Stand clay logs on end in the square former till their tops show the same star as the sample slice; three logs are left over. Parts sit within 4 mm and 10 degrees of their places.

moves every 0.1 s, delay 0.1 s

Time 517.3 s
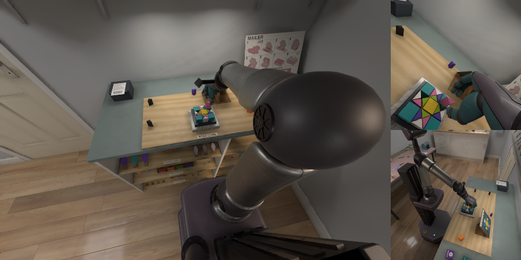C555 R516616378499600500474500597025t515527625i524567625m507566626r490540566l479539560e528528272 E488554

Rt499505500i500495500m500494500
Rt499505500i500495500m500494500
Rt500506500i500495500m500494500
Rt500502500i500494500m500499500
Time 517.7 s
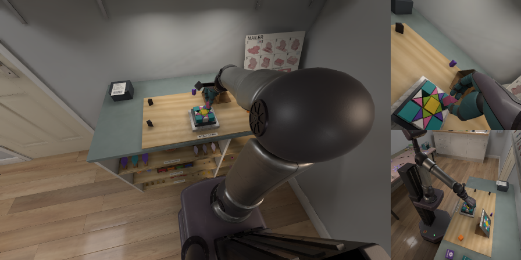C555 R516618378500600500474500597013t515532625i524561626m507559626r490540566l479539560e528528272 E488554

Rt500504499i499498500m500498499
Rt501507498i499498499m500497498r500500498l500500498
R500499499i499499499r500500497
R495495498r500500497l500500497
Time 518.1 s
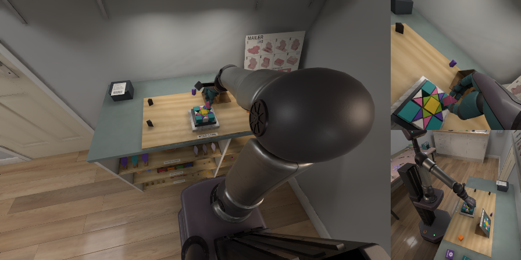C555 R516618378500600500474500597011t515533625i524560626m507559626r490540565l479539558e528528272 E488554

R487491497t500506498r500501498
R470490494500501500500
R453493490500502500500i500497499m499497499r500501498l500501499
R440496487500502500500
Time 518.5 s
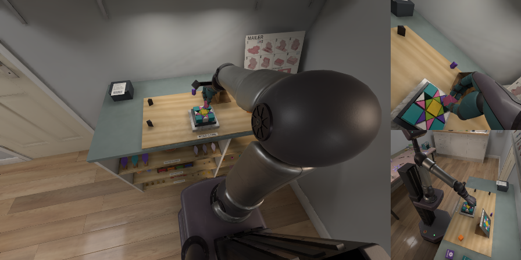C555 R511616377500600500475500597011t515533625i524561626m507559626r490541562l479539556e528528270 E488554

R434500486500502500500
R434506486500503500500
R437515487
R446530488500503500500
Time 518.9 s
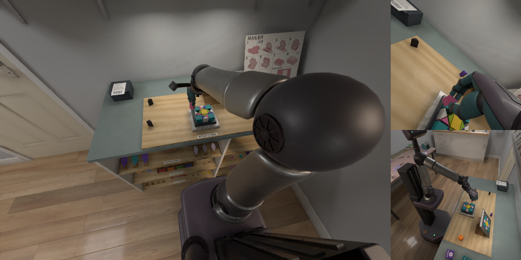C555 R489617372500600500477500597011t515533625i524560626m506559626r490541561l478540555e526528272 E488554

R458541491
R474543493500502501500
R487536496
R496522498
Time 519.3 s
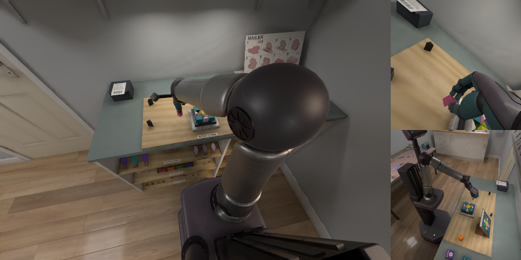C555 R476629370500600500480501598011t515533625i524560626m506559626r490541561l478540555e519530278 E488554

R500511499
hold
hold
hold
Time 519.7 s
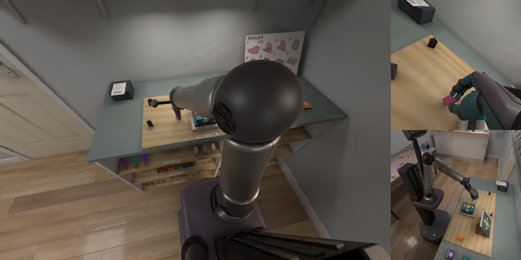C555 R475633369500600500480500598011t515533625i524560626m506559626r490541561l478540555e517530279 E488554

R502502499502500501500
R502504498503500502500
R502505498
R502504498502500501500
